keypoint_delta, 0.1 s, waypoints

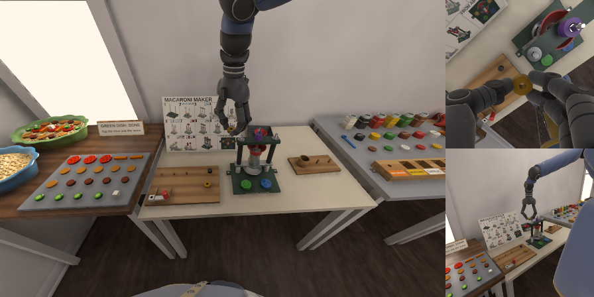R 28 306 455, -1 100 0, 76 1 -65, 18, tips 0 -20 176, 15 21 177, -15 21 178. Head 8 42. Camera 587, 0 67 74, 100 0 0

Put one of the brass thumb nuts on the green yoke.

R541502515512500490493500509t500517493i500485494m500487496 E495500
